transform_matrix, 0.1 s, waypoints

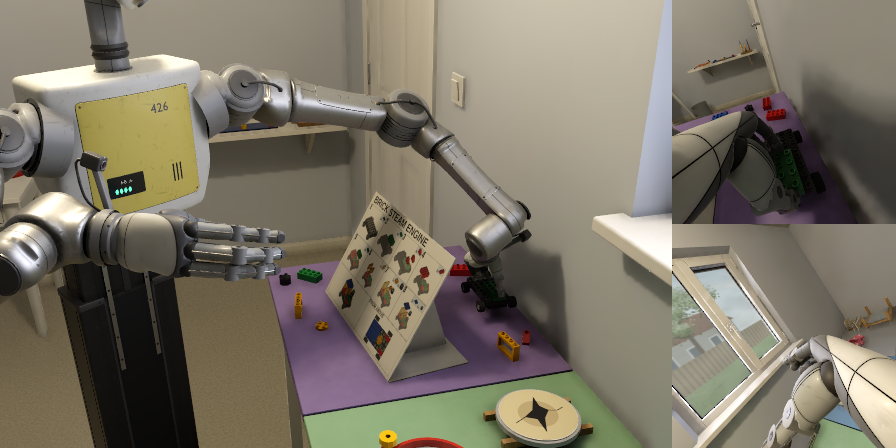R 636 -119 555, 22 94 -25, 97 -18 17, 104, tips 9 -10 133, 25 112 135, 7 113 135, -11 113 131. L 430 699 82, 16 30 -94, 89 -45 1, 37, tips 13 -15 134, 17 -87 135, 7 -48 68, -12 -47 60. Base. Camera 1247 -519 879, -69 60 -40, 67 74 -4
right matrix: -0.114 0.969 0.220 0.636 0.283 -0.180 0.942 -0.119 0.952 0.169 -0.253 0.555; gripper: 0.104; thumb: 0.009 -0.010 0.133; index: 0.025 0.112 0.135; middle: 0.007 0.113 0.135; ring: -0.011 0.113 0.131
left matrix: 0.419 0.893 0.164 0.430 0.842 -0.450 0.299 0.699 0.341 0.013 -0.940 0.082; gripper: 0.037; thumb: 0.013 -0.015 0.134; index: 0.017 -0.087 0.135; middle: 0.007 -0.048 0.068; ring: -0.012 -0.047 0.060
base: 0.000 0.000 0.000

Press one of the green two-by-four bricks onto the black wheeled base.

right matrix: -0.115 0.969 0.220 0.636 0.281 -0.180 0.943 -0.118 0.953 0.170 -0.251 0.556
left matrix: 0.422 0.891 0.166 0.429 0.836 -0.454 0.308 0.708 0.350 0.009 -0.937 0.066; gripper: 0.022; thumb: 0.016 -0.056 0.123; index: 0.021 -0.047 0.123; ring: -0.011 -0.046 0.060
base: 0.000 0.000 -0.001
